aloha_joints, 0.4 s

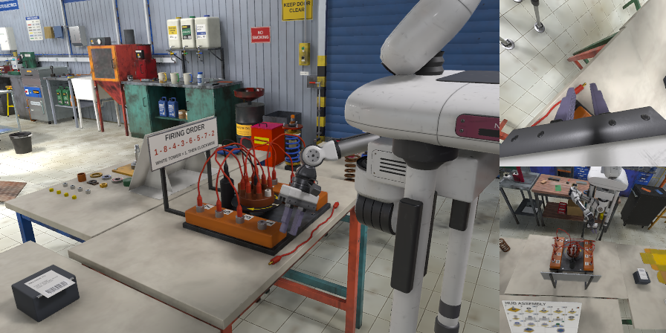R joints 94 107 -87 141 123 -59 56, 528 -15 117, 3 46 -89, 30 84 44, 28. Torso joints 613. Base. Camera -129 823 662, 66 -69 -31, -73 -68 -4
[1.649, 1.866, -1.525, 2.460, 2.148, -1.026, 0.975, 0.25, 0.613, 0.000, 0.000, 0.000]

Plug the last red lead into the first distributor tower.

[1.617, 1.897, -1.547, 2.470, 2.113, -0.993, 1.326, 0.25, 0.613, 0.000, 0.000, 0.000]
